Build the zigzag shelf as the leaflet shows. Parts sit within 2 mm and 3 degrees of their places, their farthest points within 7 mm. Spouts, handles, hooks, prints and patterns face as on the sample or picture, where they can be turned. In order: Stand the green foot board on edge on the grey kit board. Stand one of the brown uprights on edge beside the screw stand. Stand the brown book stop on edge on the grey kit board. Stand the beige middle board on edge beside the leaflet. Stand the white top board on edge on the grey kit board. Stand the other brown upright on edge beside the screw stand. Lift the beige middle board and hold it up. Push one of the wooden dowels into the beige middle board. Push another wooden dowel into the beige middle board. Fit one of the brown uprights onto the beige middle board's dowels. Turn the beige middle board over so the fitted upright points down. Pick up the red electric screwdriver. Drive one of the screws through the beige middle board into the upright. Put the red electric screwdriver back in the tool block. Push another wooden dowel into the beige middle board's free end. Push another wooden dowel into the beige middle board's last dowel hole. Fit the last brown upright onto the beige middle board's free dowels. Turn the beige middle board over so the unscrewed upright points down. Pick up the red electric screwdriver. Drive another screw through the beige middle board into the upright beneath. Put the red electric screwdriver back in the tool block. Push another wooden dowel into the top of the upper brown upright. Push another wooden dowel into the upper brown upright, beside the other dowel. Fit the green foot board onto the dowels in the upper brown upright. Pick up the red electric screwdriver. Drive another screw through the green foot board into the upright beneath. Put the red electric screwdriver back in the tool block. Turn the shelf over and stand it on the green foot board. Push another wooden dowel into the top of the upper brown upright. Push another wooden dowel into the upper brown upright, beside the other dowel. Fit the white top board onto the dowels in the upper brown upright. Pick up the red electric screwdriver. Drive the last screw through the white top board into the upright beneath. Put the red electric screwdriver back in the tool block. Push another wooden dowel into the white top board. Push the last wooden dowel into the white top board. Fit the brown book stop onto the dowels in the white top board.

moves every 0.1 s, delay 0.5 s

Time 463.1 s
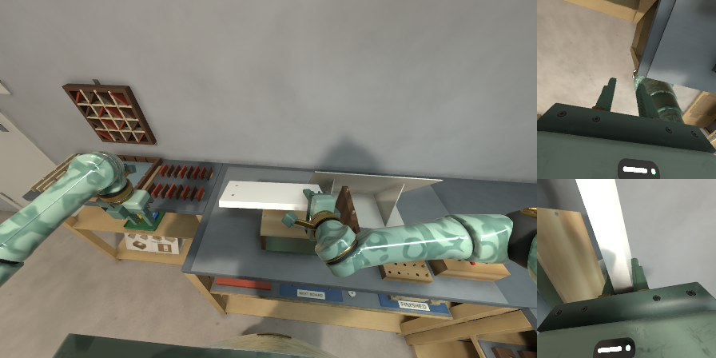C546 R535609341488527596503404527018e608569284 L408629326500600500600500493036e381583260 E505546

R510499500504501501500
R503499500
R500498500501500501500
hold
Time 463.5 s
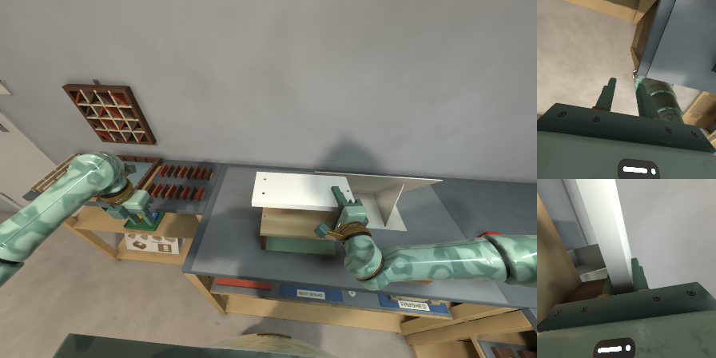C546 R550609343490504599501400504018e617569275 L408629326500600500600500493036e381583260 E505546

R499498500501500502500
hold
hold
hold
R498503499
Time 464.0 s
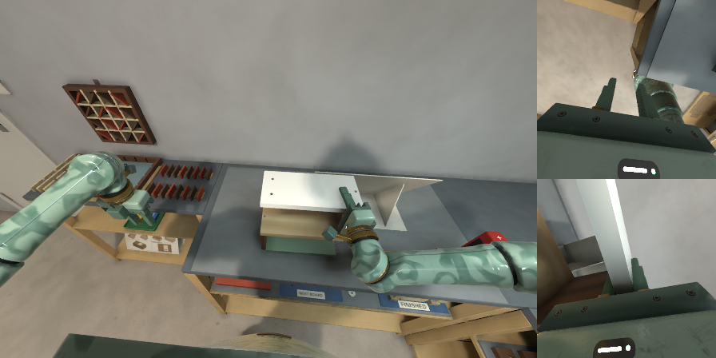C546 R553609343491500600501400500018e618570274 L408629326500600500600500493036e381583260 E505546

R497508498501500501500
R497510498
R499509499
R499507500
R500507500
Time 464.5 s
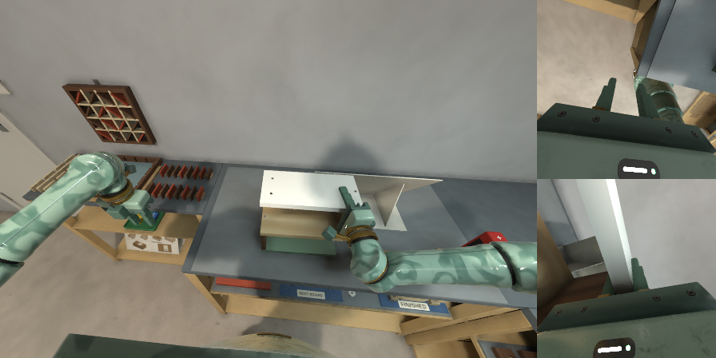C546 R553609343491500600501400500018e617571274 L408629326500600500600500493036e381583260 E505546

R500505499
R500505499
hold
R499503501
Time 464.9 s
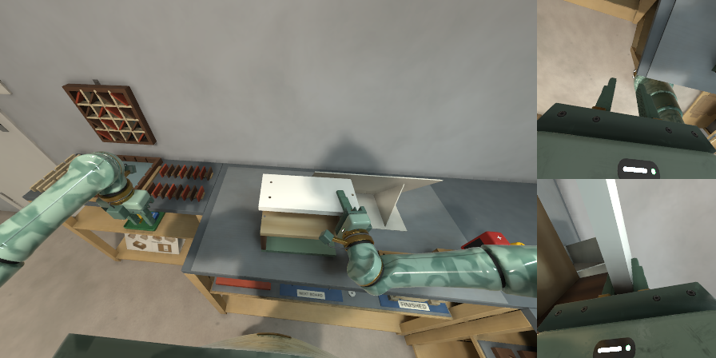C546 R552614343491500600501400500018e616573274 L408629326500600500600500493036e381583260 E505546

hold
hold
R499503501
R499505501
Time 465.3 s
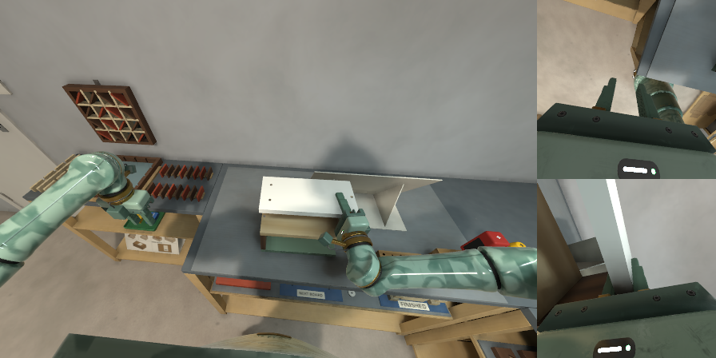C546 R552616343491499600500400499018e615574274 L408629326500600500600500493036e381583260 E505546

R499507501
R499508501
R499510501e495504503
R498511501
R498511501
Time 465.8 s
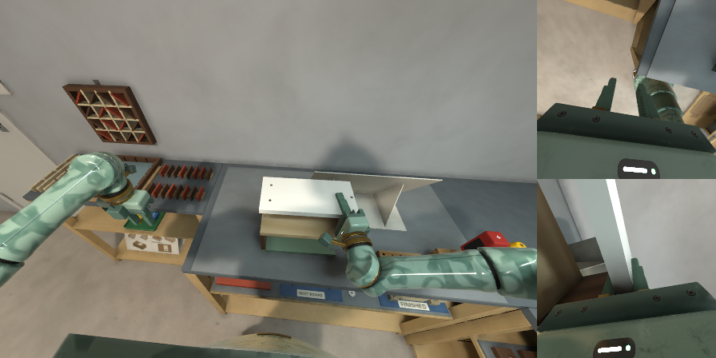C546 R552616343491499600500400499018e615574275 L408629326500600500600500493036e381583261 E505546

R498511501
hold
R497510501
hold
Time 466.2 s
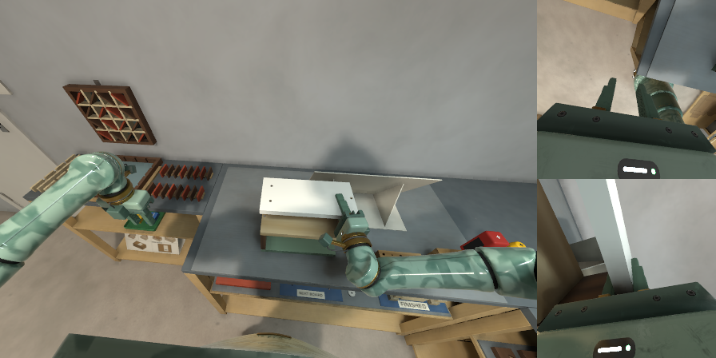C546 R552618344491499600501400499018e614574276 L408629327500600500600500493036e381583261 E505546

hold
R497512501
R497514501
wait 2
R497514500
hold
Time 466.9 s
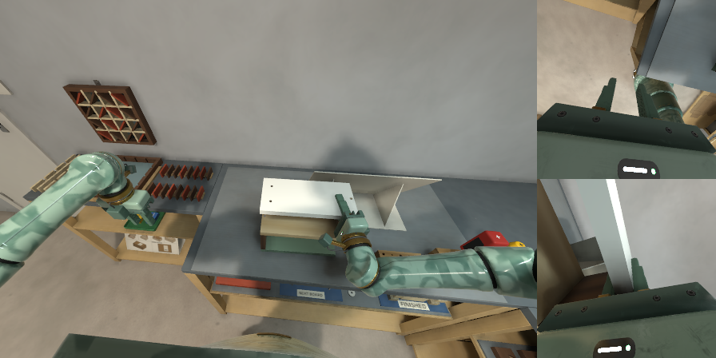C546 R552618344491499600502400500018e614575276 L408629327500600500600500493036e380583261 E505546

R497514500
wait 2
R497510500
R497507500
R497504500
R498502500
R498499500
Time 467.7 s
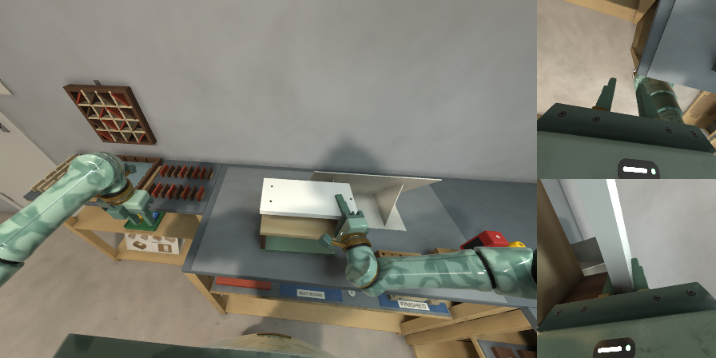C546 R552618344491499600502400500018e614575276 L408629327500600500600500493036e381583261 E505546

R499498500500500500520
R499498500
hold
hold
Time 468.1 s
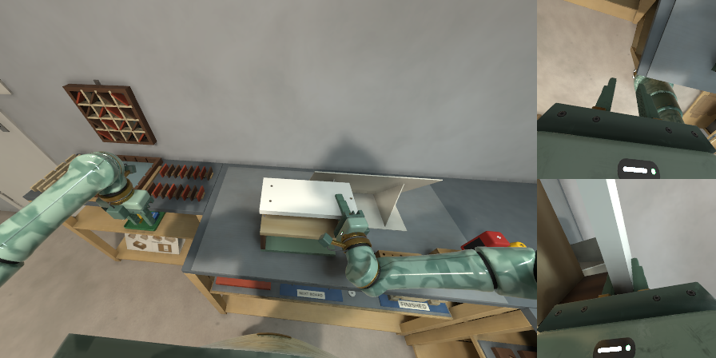C546 R552617343491500600501400500018e615575275 L408629326500600500600500493036e381583261 E505546

hold
hold
R501500494
R501500487
